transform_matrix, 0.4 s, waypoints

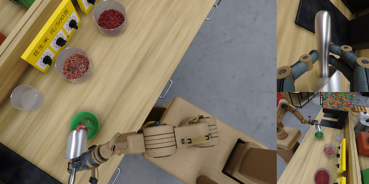R 370 341 995, 43 74 -52, 67 12 73, 10, tips 0 -12 121, 10 14 122, -10 11 122. Camera 236 118 1842, 9 -16 -98, -86 -51 0
matrix: -0.604 0.670 0.431 0.370 0.664 0.123 0.738 0.341 0.442 0.732 -0.519 0.995; gripper: 0.010; thumb: 0.000 -0.012 0.121; index: 0.010 0.014 0.122; middle: -0.010 0.011 0.122

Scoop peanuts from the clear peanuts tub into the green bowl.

matrix: -0.504 0.791 0.347 0.378 0.549 -0.017 0.836 0.334 0.667 0.612 -0.425 1.023; gripper: 0.000; thumb: 0.000 0.011 0.107; index: 0.010 -0.010 0.109; middle: -0.010 -0.005 0.114
